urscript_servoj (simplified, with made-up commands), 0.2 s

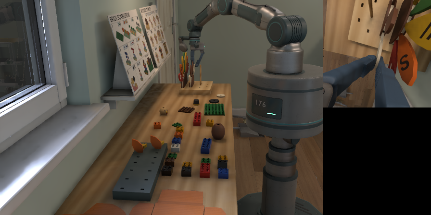R joints 106 70 46 6 70 36, -151 -705 116, 12 7 -99, 58 -81 1, 4. Torso joints 193. Base. Camera 1433 775 569, -63 -71 -31, -74 67 -4
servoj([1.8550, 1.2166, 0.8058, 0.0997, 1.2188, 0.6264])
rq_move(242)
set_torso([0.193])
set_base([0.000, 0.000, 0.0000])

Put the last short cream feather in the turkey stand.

servoj([1.8487, 1.2028, 0.8484, 0.1014, 1.1907, 0.6292])
rq_move(255)
set_base([0.000, 0.000, 0.0001])
